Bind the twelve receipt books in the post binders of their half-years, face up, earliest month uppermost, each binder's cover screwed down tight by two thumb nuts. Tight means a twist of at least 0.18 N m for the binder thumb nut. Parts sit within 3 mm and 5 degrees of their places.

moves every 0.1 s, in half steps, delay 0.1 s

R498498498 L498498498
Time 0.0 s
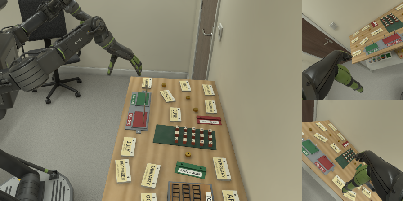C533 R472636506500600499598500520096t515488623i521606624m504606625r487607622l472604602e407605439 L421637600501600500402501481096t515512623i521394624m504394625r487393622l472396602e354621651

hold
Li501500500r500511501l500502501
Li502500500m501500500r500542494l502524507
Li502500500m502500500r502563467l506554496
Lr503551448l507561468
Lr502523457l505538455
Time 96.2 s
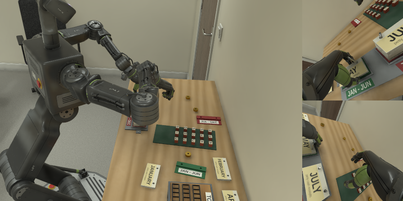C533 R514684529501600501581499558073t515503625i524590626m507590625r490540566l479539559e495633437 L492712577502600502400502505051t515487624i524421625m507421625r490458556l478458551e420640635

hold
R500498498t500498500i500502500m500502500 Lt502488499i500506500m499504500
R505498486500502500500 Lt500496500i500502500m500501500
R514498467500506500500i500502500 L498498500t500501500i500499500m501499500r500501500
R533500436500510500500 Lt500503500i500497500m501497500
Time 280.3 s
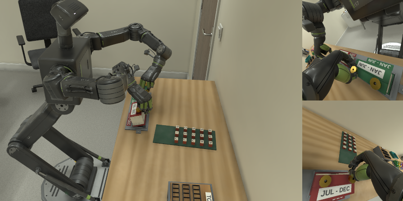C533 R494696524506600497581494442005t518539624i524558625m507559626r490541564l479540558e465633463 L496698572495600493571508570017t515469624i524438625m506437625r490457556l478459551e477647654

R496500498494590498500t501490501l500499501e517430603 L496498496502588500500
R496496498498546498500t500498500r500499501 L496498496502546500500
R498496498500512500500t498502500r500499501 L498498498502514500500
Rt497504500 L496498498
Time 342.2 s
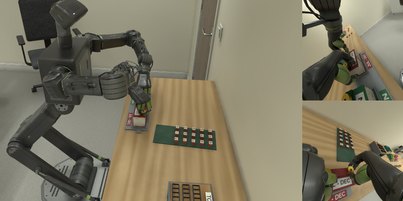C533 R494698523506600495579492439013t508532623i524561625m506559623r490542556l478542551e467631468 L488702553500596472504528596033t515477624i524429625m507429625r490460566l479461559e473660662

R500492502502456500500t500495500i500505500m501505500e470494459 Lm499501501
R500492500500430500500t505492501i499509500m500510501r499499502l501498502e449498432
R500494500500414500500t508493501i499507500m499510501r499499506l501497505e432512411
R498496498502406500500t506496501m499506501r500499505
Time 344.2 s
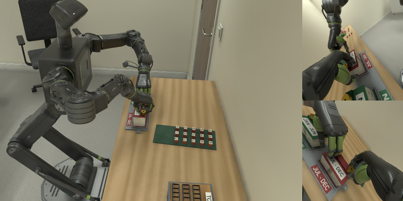C533 R494698523507600503592492539016t513532623i523564624m505562623r491540562l479539556e443638441 L488701552500596472504528596033t515477624i524429625m507430625r490460566l479461559e473661662

R502498502500518500500t506529488i498484495m500488496r499500497l500500498
R502498504500532500500r499500497l500500498
R502500502498550500500i498485495l500500498 Lm500500502
R500500502498564500500e559476551
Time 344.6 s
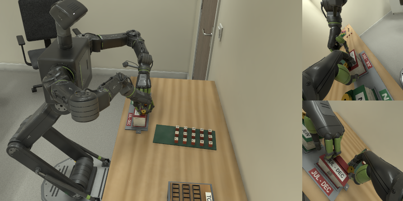C533 R494698523507600502597493523016t511532623i523563624m507562624r490540559l479540554e445637443 L488702553500596472504528596033t515477624i524429625m506429625r490460566l479461559e473661662

R500500502498570500500m499488494r500501498l500501498
R502500500498572500500
R502500500498572500500t511530487m499487494
R502500498498570500500r500502499l500501499e554486573
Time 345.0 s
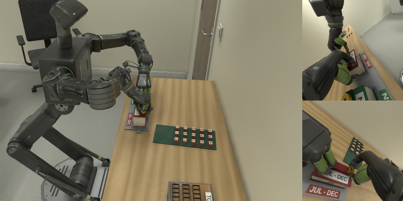C533 R494698523507600498596493474015t510532623i524562624m506562624r490541557l478541551e458633455 L488701553500596472504528596034t515477624i524429625m506429626r490460566l479461559e473661662

R502500498498560500500
R502500498498546500500
R502500498500526500500t514530487m500489495 Lm500501501
hold
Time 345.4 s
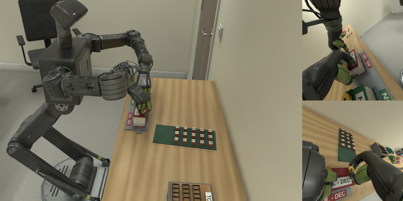C533 R493698524506600495580493441014t509532623i524562624m506561623r490543556l478542551e467632467 L488701553500596472504528596034t515477624i524429625m506428626r490460566l479461559e473661662

hold
Rt512523492i498490497m500492497 Lm500502501
R502498498500498498500t504508498i499496499m500497499
R502496498500480498500t500499500i500501500m500501500
R502494498500458500500t500497500i500503500m500503500
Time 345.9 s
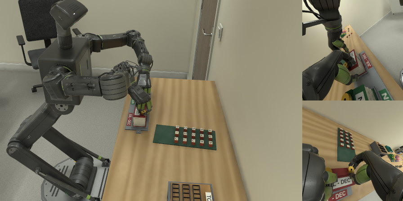C533 R493698524506600496580493440015t509532623i524562624m506561624r490543556l478542551e467632468 L488701553500596472504528596034t515477624i524429625m506429626r490460566l479461559e473661662

R500492498500434500500t500496500i500505500m500505500e453502434 Lm500502500
R500494498500416500500t503493500i500508500m500508500r500500503l500498504e432510413
R498494498502408500500t506493501i499505501m500506501r500499504l500499503
R498496498502408498500t505496501r500498507l501498506
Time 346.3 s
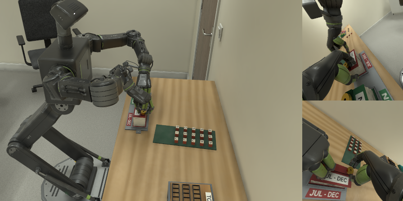C533 R494697523507600498598493481026t509526623i524567624m506567624r490543557l478541552e458633455 L488702553500596472504528596034t515477624i524429625m506429625r490460566l479461559e473661662

R500498500502422498500i500501501r500499504l501500503e429522435
R500502500502442498500t501501500r500501504l500500503
R500500502502468498500t501501500r500500502l500500502 Li500500501m500502502
Rr500500502
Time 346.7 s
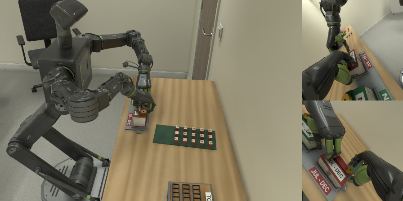C533 R494697523507600502593492536033t514522624i524571626m506570625r490541563l478540557e444638442 L488702553500596472504528596033t515477624i524429625m506429625r490460566l479461559e473661662

hold
Rr500499501l501500501
Rt501505501i500493500m500495501r500499502
R500500500t501504500i500495500m500497500r500499501
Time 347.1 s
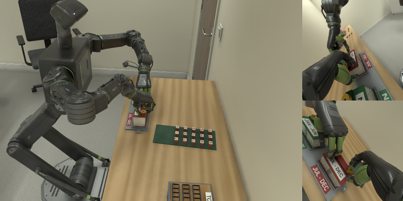C533 R494697523507600503591492541033t515523624i524570626m506570625r490541565l479539559e442638441 L488701553500596472504528596033t515477624i524430626m506429625r490460566l479461559e473661662

R500502502500502502500t501510498i499494499m500496499r500500499 Li499500499m500501501
Rt500505500i500495500m500495500r499500500
R500500502500502500500t500499500i500495500
Ri500498500m500496500r500500501 Li501499500
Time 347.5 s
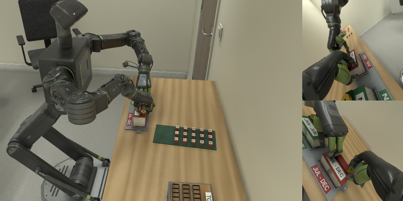C533 R494698523506600503591493540021t515527624i524563626m506564625r490540565l479540559e443638441 L488701553500596472504528596033t515477624i523430625m506430625r490460566l479461559e473661662

R500500502500502500500t501506499i499497499
R498500500500504500500t502521494i498492497m500493497r500500498l500500498
R498500500500506500500t503531489i498487495m499489494r500500497
R500500500500516500500t504530489i498486495m499488494l501500497
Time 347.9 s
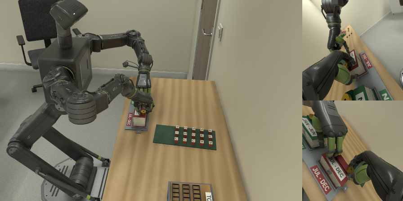C533 R494698523507600503592493538018t514529624i524562625m506562625r490540565l479540558e443638441 L488701553500596472504528596033t515477624i524429625m506429625r490460566l479461559e473661662

R500500502500532500500t505530489i498485495r500500497
R500500502500550500500t506532487i497483494m500487494r500500497l501501498
R500500502498562500500m500487494l500500498e559476553 Lm500500501
R500500500498568500500t509532487r500500497l500500498
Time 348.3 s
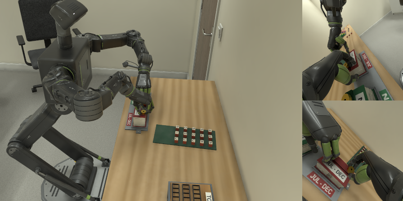C533 R494698523507600502599493511015t511530624i525561625m506561624r490540561l479540555e448638445 L488701553500596472504528596033t515477624i524429625m506429625r490460566l479461559e473661662

R500500500498572500500l500500498
R500500498498572502500e562484573
R500500496498570502500t515529489i496487495r500501498l500501498
R500500494498558500500t516527490i496489496r500501498 Lm500503501
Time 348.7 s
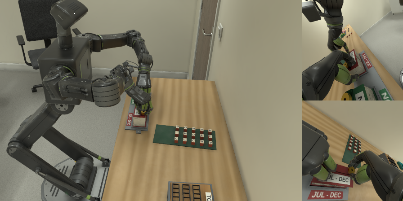C533 R494698524507600498592493462013t506532623i525558625m506562624r490540559l479540553e461633459 L488702553500596472504528596034t515477624i524429625m506428625r490460566l479461559e473660662

R498500494498544500500t517525491i496490496m500488495l500501498
R498500494498526500500t516524491i497490496r500501499
Rt515523492m500489496l500501499
Rr499501499 Lm499504501
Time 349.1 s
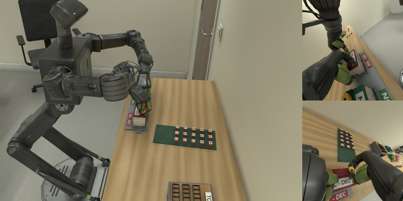C533 R494698524506600496579492439015t511530624i525560625m506562625r490541557l478541551e468633468 L488702553500596472504528596034t515477624i524429625m506428625r490460566l479461559e473660662

Rm499489495r499501499
Rt509518494i497492497m499492496
R500500496t503506499i499497499m500497499r501500500
R500498496500498502500t499499500i500501500m501501500
R500496496500480502500t500497500i500503500m501503500
R498494496500456500500t500496500i500505500m500505500e468490458 Lm500504500
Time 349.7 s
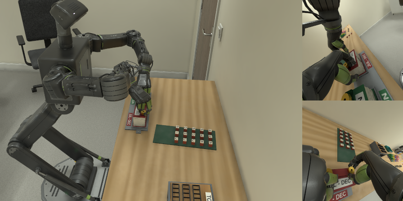C533 R494698524506600495579492440018t512529624i525560625m506562625r491542556l478542551e468633468 L488701553500596472504528596034t515477624i524429625m506428625r490460566l479461559e473660662

R498494498502432500500t502493500i500510500m500510500r499499502l500500503
R498494498502416500500t503494500i499508500m500506500r499499506l500498505
R500496498502406498500t503497500l501498506
R500496500502406498500t501501500i499501500l500499503e414526416
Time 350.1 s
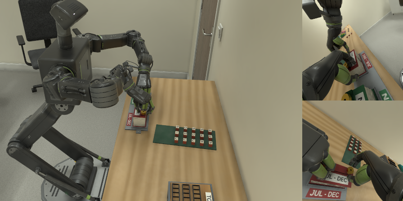C533 R494697523507600499598493480034t513522624i525570625m507571625r490541559l478541553e458634455 L488702553500596472504528596033t515477624i524429625m506429625r490460566l479461559e473661662

R500498500502422498500r500500502l500500502 Lm500503501
R500500502502442498500r500500502l500500502
R500502502502468498500r500500502 Lm501502501
R500500502502488500500r500500502
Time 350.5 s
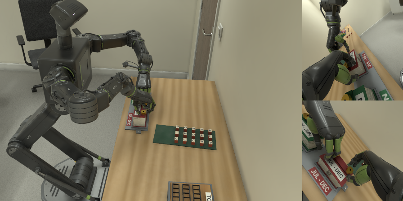C533 R494697523507600502593493536033t515522624i524571625m507571625r490541563l478540557e444638442 L488702552500596472504528596033t515477624i524429625m506430625r490460566l479461559e473661662

Rr500500502
Rl501499501
Rt500506500i500494500m500495500
R498500500500502500500t500512500i500488500m500489500
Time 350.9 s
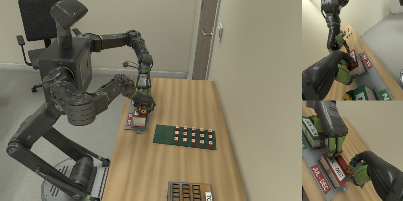C533 R494697523507600504591492541033t515523624i524571625m507571625r490541566l478540559e442639441 L489702552500596472504528596033t515477624i524429625m507429625r490460566l479461559e473661662

R496502500t501504500i500499500m499499500 Lm500502502
R498502500500502500500t501512496i499497498m499497498r500500498l500500499 Lm499502502
R498502502498502500500t503523491i498492496m499493496r500500497l500500497
R500500502498504500500t504531487i498486495m500487494
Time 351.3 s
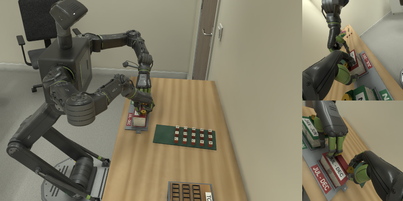C533 R494698523507600504591492540022t515529624i524565625m506566624r490541566l479539559e442640440 L488701552500596472504528596033t515477624i524429625m507430625r490460566l479461559e473661662

R502496502t503528489m500490496r500500497l501501497 Lm500501501
Rt503529488i498485495m500488495r500500497
R502498502500504498500l501501498
R502498502500518498500r500500497l500500498
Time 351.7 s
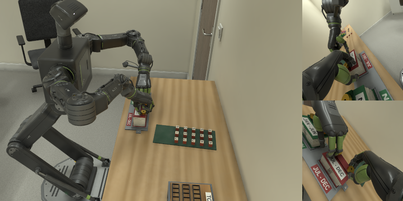C533 R494698523506600503592493539017t515532623i524564624m506563623r490540562l479540555e443639441 L488701552500596472504528596033t515477624i524429625m506430625r490460566l479461559e473661662

R502498502500532500500l500500498
R502498502500550500500e544484536 Lm500501501
R502500502500564500500t506529488r500501498l500501498
R502500500498570500500
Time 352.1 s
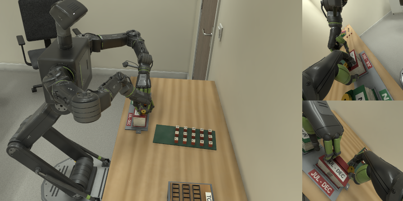C533 R493698523507600502598493517016t512532623i525563624m507563624r490540559l479540553e448638445 L488701553500596472504528596033t515477624i524429625m506429625r490460566l479461559e473661662

R502500498498570500500t511529488r500501498e564476571
R502500500498570500500 L498514502
R500498500498570500500
R500498500498560500500t515528488m499488495r500501499l500501499
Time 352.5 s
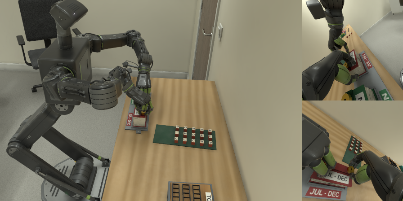C533 R494698523507600498595493468013t508534622i525562624m507562623r490541557l478541552e461634458 L488701553500596472504528596033t515477624i524429625m506429625r490460566l479461559e473661662

R502498500498546500500t517527488i496486495e528486549
R502498500500526500500 Lm500501501
Rt517527488i496485495m499492496r499501499
hold
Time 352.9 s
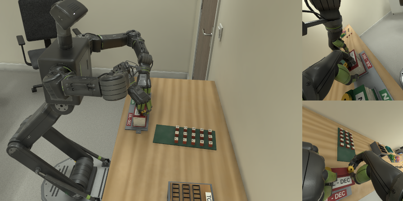C533 R493698523506600496580493440012t508534622i524563624m507560623r490542556l478542551e467632468 L488701553500596472504528596033t515477624i524429625m506429625r490460566l479461559e473661662

Rt519527487m499491496
Rt515521492i497488496m500494497
R502498500t505507498i499496499m500498499
R502496500500498498500t500499500i500501500m500501500
R502494500500480498500t500497500i500503500m500503500
R502492500500458500500t501496500i500505500m500505500e472492461
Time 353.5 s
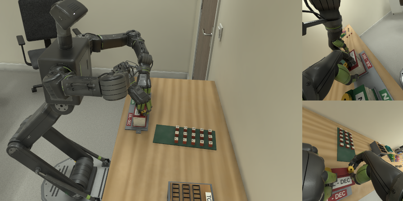C533 R493698523506600496580492440014t507533622i525563625m506560623r490543556l478542551e467632468 L488702553500596472504528596033t515477624i524429625m506429625r490460566l479461559e473661662

R500492500500434500500t505491501i500509500m501511501r500498504l500498503e453500434
R498494500500416500500t508490501i499505500m501510502r500499503l501497505e434512415
R498496498502408500500t508493502i499502501m500505502r500498507l501498506 Lm500502501
R498496498502408500500t504498501r500499504
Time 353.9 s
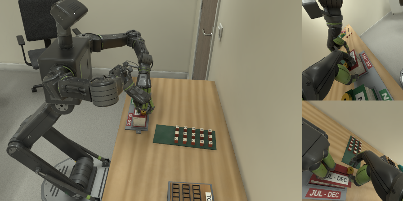C533 R494697523507600498598493481032t511524623i524571625m506570624r490541558l478540553e458632455 L488702553500596472504528596034t515477624i524429625m506429625r490460566l479461559e473661662

R500498498502422498500t501501501l500500504
R500502500502442498500t500502500r500500502l500500502e450514462
R500502502502468498500l500500502
Rr500500502
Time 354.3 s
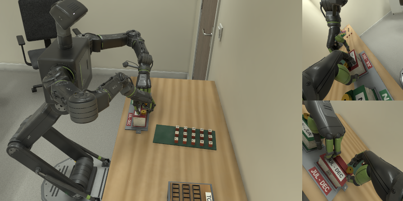C533 R494697523507600502593492536034t515522625i524571626m506571625r490540563l478539558e444638442 L488702552500596472504528596033t515477624i524429625m506430625r490460566l479461559e473661662

Rr500500502
hold
Rt500506500i500493500m500495500 Lm500501502
R500500502500502502500t500503499i500497499m500499500
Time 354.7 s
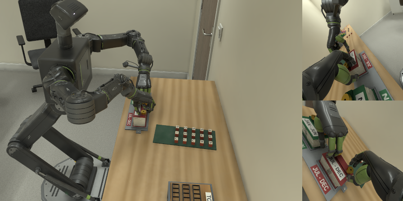C533 R494697523508600503591492541033t515523624i524570626m506571625r490540565l478539559e442638441 L488702553500596472504528596033t515477624i524429625m506429625r490460566l479461559e473661662

R500502502t501514497i499492498m500494498r500500499l501500499
R500502502t500504500i500494500m500496500r500500501l501500500
R498502500500502500500t500497501i500497501
R500500500i500503500m500498501r500500501 Lm500500501
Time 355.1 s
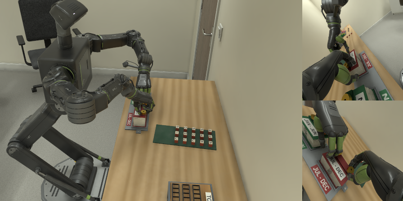C533 R494698523507600503591492540021t515528624i524563625m506565624r490540566l479539559e443638441 L488701552500596472504528596033t515477624i524429625m506430625r490460566l479461559e473661662

R500500502500502500500m500496501
R500498502500504500500t500499500i500503500
R498500500500506500500t501511498i500495500m500497499r500500499
R498500500500516500500t502524493i499488497m500493495r500500497l500500498
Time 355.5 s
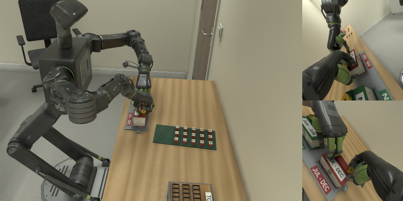C533 R494698524507600503592492537024t515525625i523566625m506562626r490540566l479539559e443638441 L488702553500596472504528596033t515477624i524429625m506429625r490460566l479461559e473661662

R498500500500532500500t503530489i498484495m500489493
R500498502498550500500t502522492i498490496m500490495r500500497l501500497 Lm500500502
R500498500498562500500t503522493i498489497m499488496r500500497e557476551
R500498500498568500500m499488495l501501498
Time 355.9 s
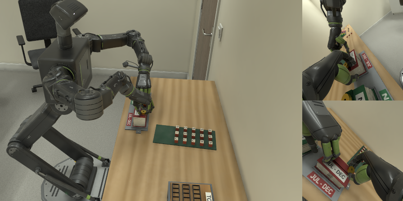C533 R494698524507600501599493511017t512530623i524562625m507563625r490540563l479540557e449637445 L488702553500596472504528596033t515477624i524429625m506429625r490460566l479461559e473661662

R500498498498570500500t507525491i498488496m499486494r500500497l500500498
R500500498498572502500t510528489i497487495m499485493l500500498
R500500496498570502500t513530488i497487495m499484492r500501497l500500498e551484568
R498498498500558500500t515530488i497486495r500501497l500501498 Lm499502501
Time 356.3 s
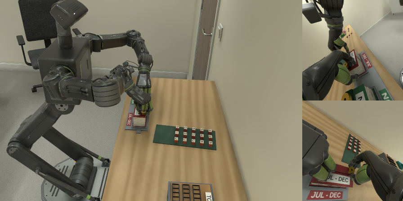C533 R494698524506600497592493461014t507532623i524560625m506561624r490540560l479540554e462633459 L488701553500596472504528596034t515477624i524429625m507428625r490460566l479461559e473661662

R498498498498544500500t516530488i497486494m500486493l500501498
R500498502500524500500t516529488i496484494m500489495r500501498l500501498
Rt517527489m500491496
R500498502500502500500t518525489i497485494r500501499l500501499
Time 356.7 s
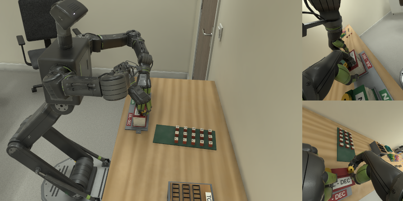C533 R494698523506600495579492439011t507533623i524561625m506558623r490541557l478541552e467632468 L488701553500596472504528596033t515477624i524429625m506429625r490460566l479461559e473661662

Rt518524491i497486495m499492497r499502499
Rt519522492i497487495m499493497
Rt514516495i497490496m500495498r500501500 Lm500500502
Rt505505499i499496499m501499499r500499500
R502496502502498500500t500499500i500501500m501501500
